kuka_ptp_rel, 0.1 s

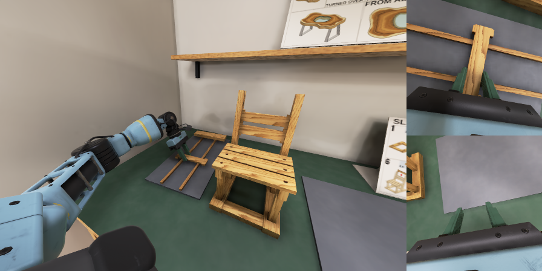R joints 104 57 -50 139 -108 96 57, 456 -214 150, 55 16 -82, 27 -96 -1, 52. L joints 99 65 -57 61 -78 89 -75, 568 521 30, 17 -42 -89, -94 -35 -1, 33. Torso joints 343. Base. Head 43 26. Camera 202 63 435, 66 61 -44, 68 -73 0

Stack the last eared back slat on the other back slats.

L: PTP_REL {A1 0.03, A2 -0.07, A3 -0.01, A4 -0.09, A5 -0.03, A6 0.00, A7 0.00}
L: GRIP(0.5)
